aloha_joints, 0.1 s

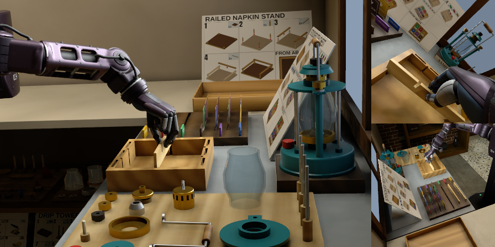R joints 112 78 -124 111 55 -55 60, 485 -375 895, 0 -4 -100, 96 -26 1, 2, tips 13 31 105, 20 45 106, 5 46 106, -9 36 47, -18 35 42. Torso joints 605. Base. Camera 402 -1701 1263, 10 97 -24, 99 -12 -6
[1.950, 1.369, -2.161, 1.935, 0.962, -0.966, 1.053, 0.02, 0.013, 0.031, 0.105, 0.020, 0.045, 0.106, 0.005, 0.046, 0.106, -0.009, 0.036, 0.047, -0.018, 0.035, 0.042, 0.605, 0.000, 0.000, 0.000]

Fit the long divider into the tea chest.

[1.896, 1.371, -2.172, 1.930, 0.896, -0.907, 1.106, 0.00, 0.015, 0.037, 0.103, 0.020, 0.042, 0.104, 0.005, 0.043, 0.104, -0.009, 0.036, 0.047, -0.018, 0.035, 0.042, 0.605, 0.000, 0.000, 0.000]
